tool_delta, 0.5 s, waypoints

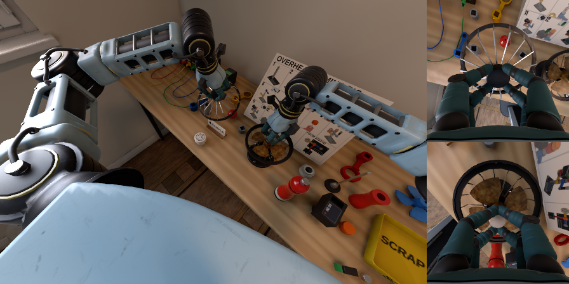R 212 433 281, 0 100 0, 94 0 34, 0, tips 20 -4 129, 19 6 130, -19 3 130, -19 -4 130. L 9 344 416, 19 93 32, 86 0 -51, 13, tips 20 14 129, 19 -15 130, -19 -16 130, -19 16 130. Base. Head 25 59. Camera 1381, 0 85 52, 100 0 0

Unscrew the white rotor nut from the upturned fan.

R500500498500500341500t499506497i500487494m500489494r500512493 L500500500500500500487t498479489i500534479m500535478r500465479 B500500500
